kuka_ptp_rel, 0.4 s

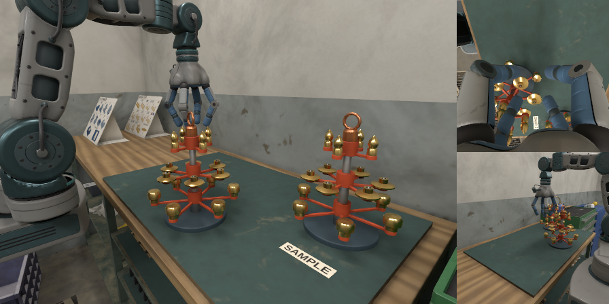R joints 80 -88 8 86 5 84 51, 454 -124 239, 3 -1 -100, 67 -74 2, 60, tips 0 -40 157, 39 0 157, 0 39 157, -39 0 158. Torso joints 581. Base. Camera 87 -739 339, 61 75 -26, 78 -63 -1

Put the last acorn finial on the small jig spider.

PTP_REL {A1 -9.32, A2 10.78, A3 11.42, A4 -10.43, A5 -3.80, A6 0.25, A7 2.40}
GRIP(59.8)
